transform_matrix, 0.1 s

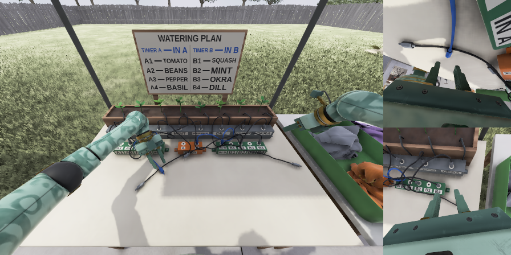R 560 -426 197, 48 16 -86, 34 -94 1, 34. L 473 148 58, -50 -40 -77, 63 -78 0, 34. Base. Head 0 43. Camera 159 0 573, 73 0 -68, 0 -100 0
right matrix: 0.809 0.335 0.482 0.560 0.295 -0.942 0.160 -0.426 0.508 0.013 -0.861 0.197; gripper: 0.034
left matrix: 0.597 0.629 -0.498 0.473 0.486 -0.777 -0.400 0.148 -0.639 -0.004 -0.770 0.058; gripper: 0.034
base: 0.000 0.000 0.000
head: -0.002 0.750

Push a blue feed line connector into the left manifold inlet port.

right matrix: 0.809 0.336 0.482 0.560 0.295 -0.942 0.160 -0.426 0.508 0.013 -0.861 0.197
left matrix: 0.598 0.629 -0.497 0.473 0.487 -0.777 -0.399 0.148 -0.637 -0.004 -0.771 0.054
